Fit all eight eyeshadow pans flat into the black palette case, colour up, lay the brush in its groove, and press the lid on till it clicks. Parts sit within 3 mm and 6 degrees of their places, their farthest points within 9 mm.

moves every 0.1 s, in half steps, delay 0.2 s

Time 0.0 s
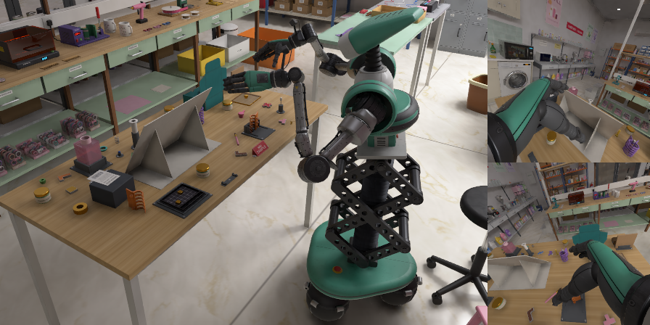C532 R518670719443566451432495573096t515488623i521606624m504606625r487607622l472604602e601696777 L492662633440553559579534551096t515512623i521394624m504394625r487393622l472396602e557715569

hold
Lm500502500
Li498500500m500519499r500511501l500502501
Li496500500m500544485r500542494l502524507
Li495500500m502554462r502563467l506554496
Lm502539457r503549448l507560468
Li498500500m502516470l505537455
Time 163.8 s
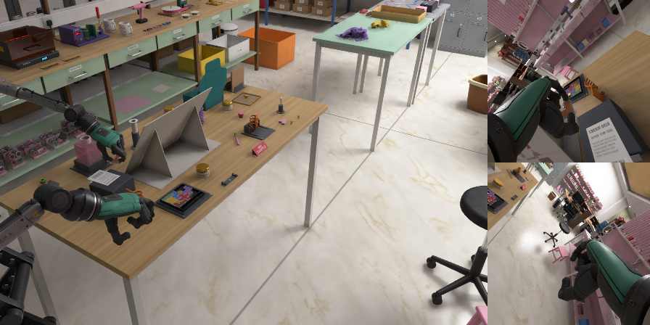C532 R441670437533594505569472567024t516520606i517574608m506543574r490540566l478539560e355649355 L387716582525597506410521538017t517476607i518432608m506455563r490457556l478459551e275648598

L567502472503482490500
L545506483503488495500
L523508493502494497500
L505506499
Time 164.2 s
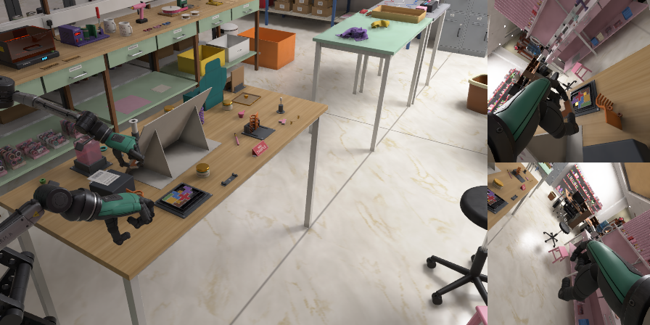C532 R441670437533594505569472567024t516520606i517574608m506543574r490540566l478539560e355649355 L404716575531595511407527526017t517476607i518432608m506455563r490457556l478459551e288658601

L500504500
hold
hold
hold
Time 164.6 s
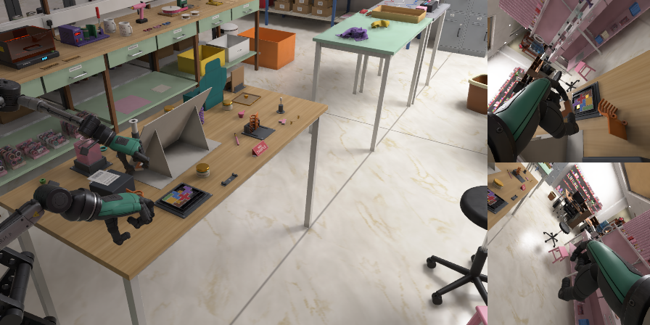C532 R441670437533594505568472567024t516520606i517574608m506543574r490540566l478539560e355649355 L407717574532594512407528523017t517476607i518432608m506455563r490457556l478459551e291661601

B501495504
B502486511
B503476520
B504467527
B506458534
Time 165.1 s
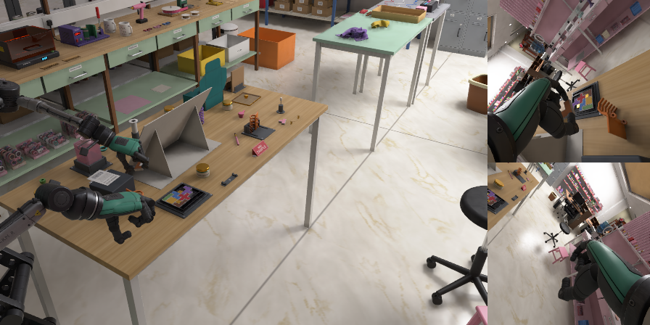C532 R442669438533594505567473569024t516520606i517574608m506543574r490540566l478539560e358649354 L406717574532594513407528522017t517476607i518432608m506455563r490457556l478459551e290661598

B507451540
B508446545
B509442548
B510439550
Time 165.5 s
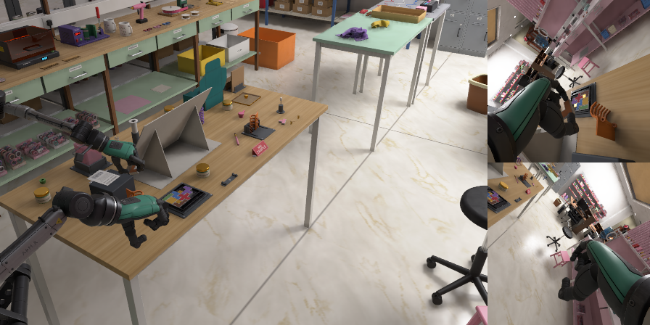C532 R452669435533594508561472575024t516520606i517574608m506543574r490540566l478539560e376649344 L403717567530594516405528513017t517476607i518432608m506455563r490457556l478459551e285661581

B510438551
B510439551
B510442549
B509446545
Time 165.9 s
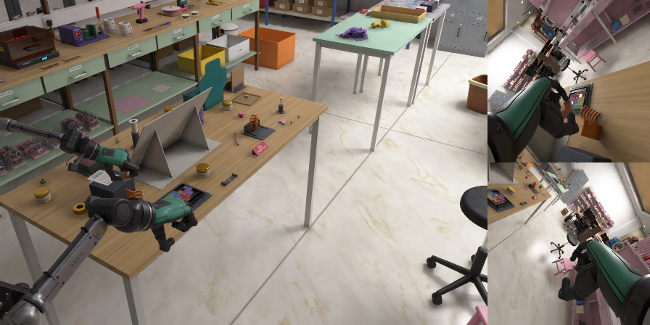C532 R467670434531594513549472583024t516520606i517574608m506543574r490540566l478539560e405649333 L399717557528594520404528499017t517476607i518432608m506455563r490457556l478459551e280661554

B507451540
B506458535
B505466529
B503474521
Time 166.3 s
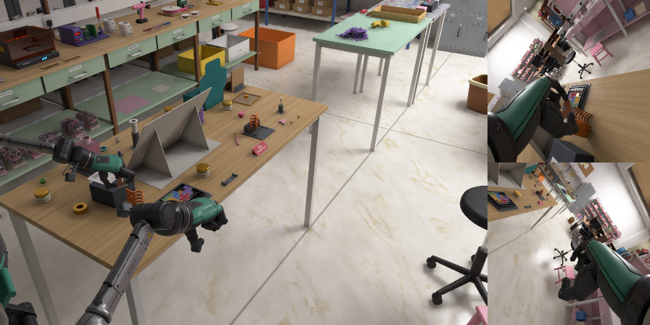C532 R482670435529594517538472588024t516520606i517574608m506543574r490540566l478539560e434649327 L397717548524594524405528486017t517476607i518432608m506455563r490457556l478459551e280661529

B502484513
B501493506
B503494506
B506485514
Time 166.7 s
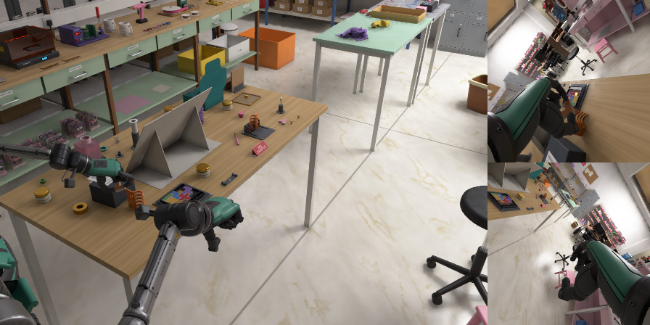C532 R489670436527594519532472591024t516520606i517574608m506543574r490540566l478539560e448649325 L397717543523594526406528480017t517476607i518432608m506455563r490457556l478459551e281661516

B511474525
B516463535
B520455542
B524448549
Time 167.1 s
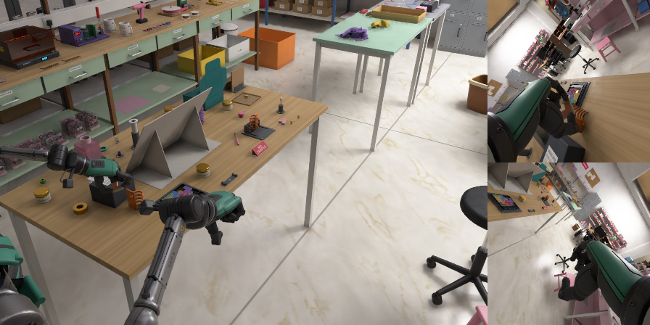C532 R491669441527594520527473592024t516520606i517574608m506543574r490540566l478539560e457649326 L395717544522594526407529476017t517476607i518432608m506455563r490457556l478459551e282661511

B526444554
Lt499493496i501508497 B528441558
B529440559
B529440558
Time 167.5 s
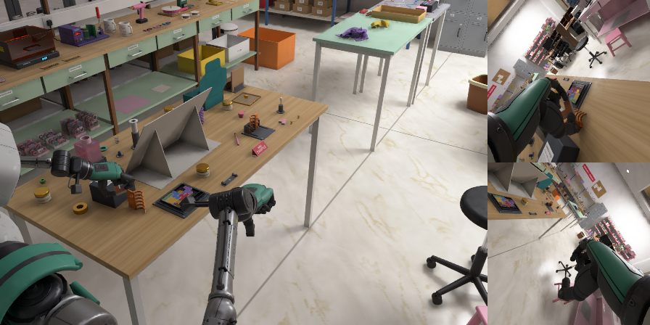C532 R508670450524594524515472595024t516520606i517574608m506543574r490540566l478539560e489649333 L399717539518594529411528463017t517476607i518432608m506455563r490457556l478459551e290661491

B527442556
B525445553
B523451547
B519459540
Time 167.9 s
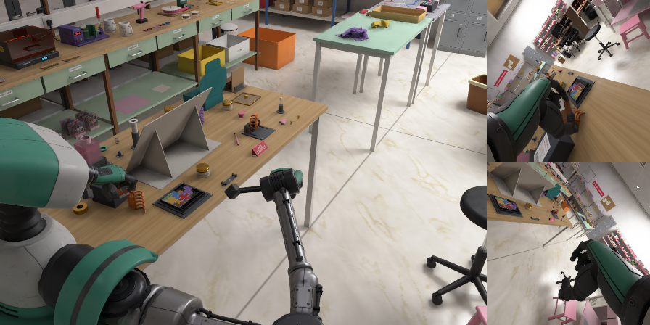C532 R525670467519594527498472596024t516520606i517574608m506543574r490540566l478539560e525649348 L402717536512594532419528448017t517475606i517432609m506455563r490457556l478459551e302661470

B514468531
B510477522
B505487512
B503494506
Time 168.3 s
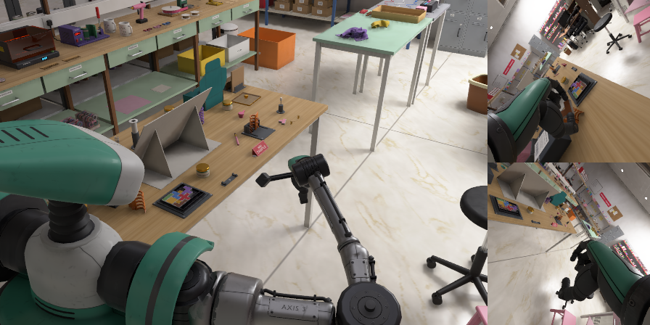C532 R535670480515594529486473595024t516520606i517574608m506543574r490540566l478539560e549649363 L404717534508594533426528439017t517475606i517432609m506455563r490457556l478459551e313661456

B506492509
B513484518
B520474529
B527465538
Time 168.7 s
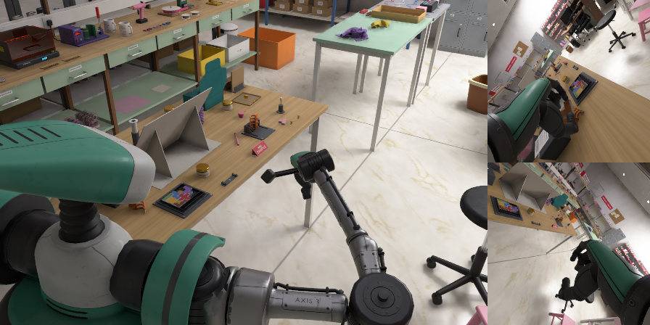C532 R536669484515594530483472595024t516520606i517574608m506543574r490540566l478539560e555649367 L404717533508594533428529437017t517475606i517432609m506455563r490457556l478459551e316661453

B533458546
L506500501499500502500 B537454552
B540451556
B542449558
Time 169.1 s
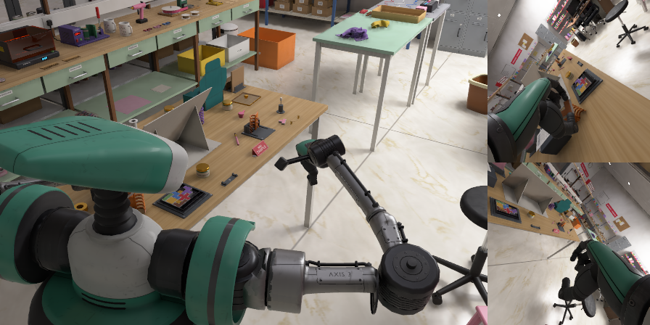C532 R542670501512594532473472592024t516520606i517574608m506543574r490540566l478539560e573649387 L405717536504594534435528429017t517475606i517432609m506455563r490457556l478459551e327661447

B543448559
B542449558
B540452555
B536456551
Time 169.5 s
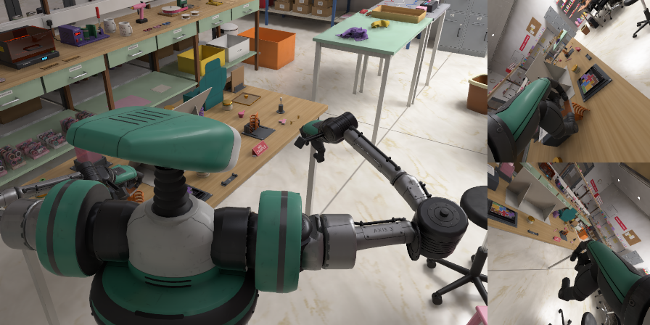C532 R547670529506594533458472586024t516520606i517574608m506543574r490540566l478539560e598649422 L407717540498594534448528419017t517475606i517432609m506455563r490457556l478459551e344661439

B531461544
B525468536
B519476527
B512485517
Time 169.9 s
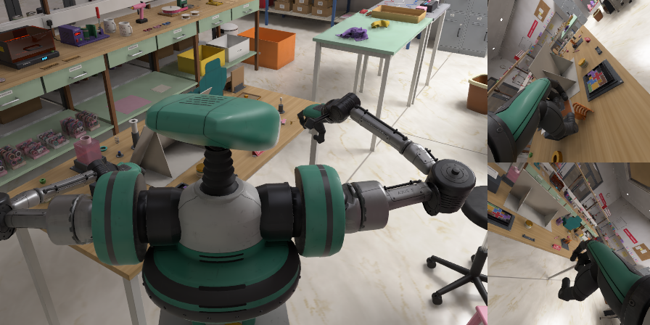C532 R549670555501594533446473579024t516520606i517574608m506543574r490540566l478539560e614649456 L408717545493594533461528412017t517475606i517432609m506455563r490457556l478459551e361661435

B505493508
B504495505
B509489509
B516480517
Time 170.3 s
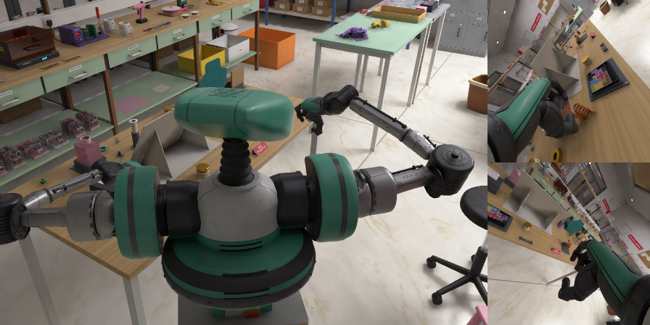C532 R548670565499594533441473576024t516520606i517574608m506543574r490540566l478539560e619649469 L408717546491594532466527410017t517475606i517432609m506455563r490457556l478459551e367661434

B523472524
B529465530
B535459535
B539455539
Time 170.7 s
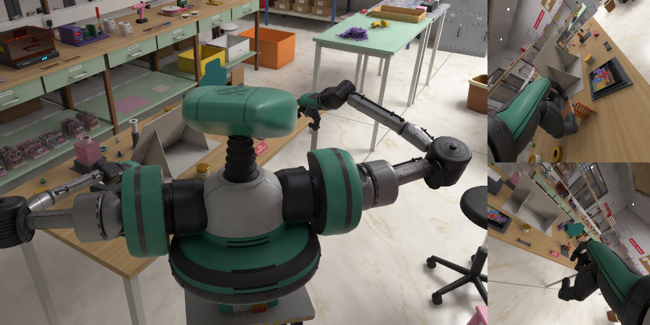C532 R547669572498594534438472573024t516520606i517574608m506543574r490540566l478539560e623649482 L408717548490594533470528409017t517475606i517432609m506455563r490457556l478459551e374661435

B541452542
L499500502 B543451544
B544450545
B543450544
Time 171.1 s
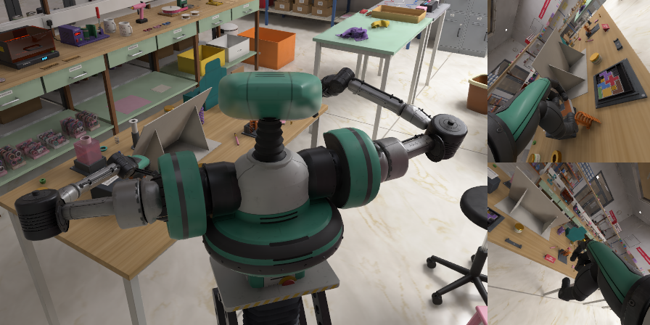C532 R547669597494594533430472566024t516520606i517574608m506543574r490540566l478539560e632649515 L412717557486594531480528406017t517475606i517432609m506455563r490457556l478459551e390661440

B540452542
B537456539
B534461535
B529467529
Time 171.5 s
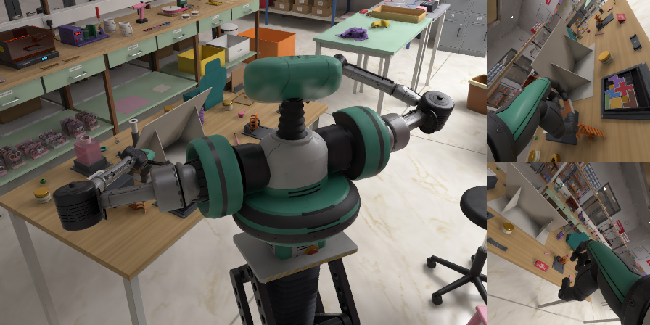C532 R543670624489594532422473556024t516520606i517574608m506543574r490540566l478539560e638649553 L414717567482594528493528404017t517475606i517432609m506455563r490457556l478459551e407661448

B522474523
B515481517
B508489510
B503495504
